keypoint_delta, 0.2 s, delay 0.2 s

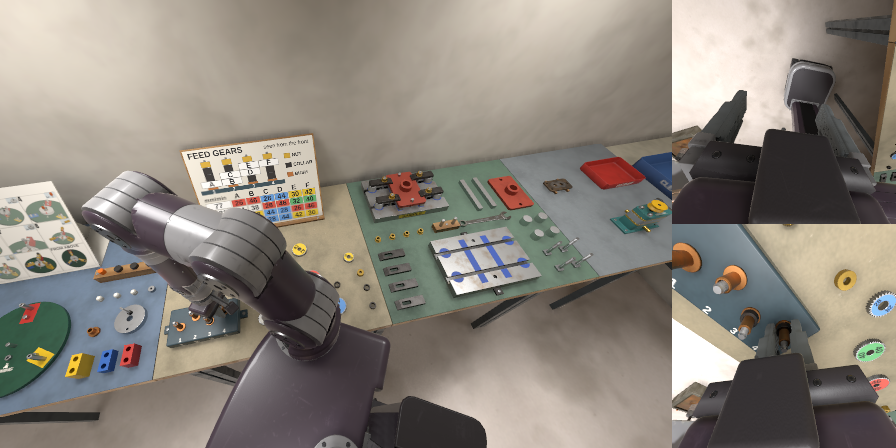R -331 777 248, 0 100 0, 28 0 96, 20. L -481 590 -217, 0 100 0, 30 0 95, 94. Base. Head -72 54. Camera 826, 0 81 58, 100 0 0

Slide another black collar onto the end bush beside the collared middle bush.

R500501500496499486505499514 L500500500 B500500500
